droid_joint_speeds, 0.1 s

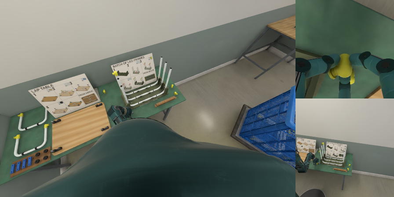R joints -28 6 87 -37 -97 -68, 426 111 69, 18 10 -98, -12 99 8, 15, tips 0 -17 152, 14 8 152, -12 7 152. Torso joints 721. Base. Camera 95 -13 899, 48 -10 -87, -20 -98 0

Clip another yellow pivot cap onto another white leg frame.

[-0.13, -0.34, 0.53, 0.31, -0.13, 1.27, 1.00, 0.000, 0.000, 0.000, 0.000, 0.000, 0.000, 0.000, 0.000, 0.000, 0.000, 0.000, 0.000, 0.00]
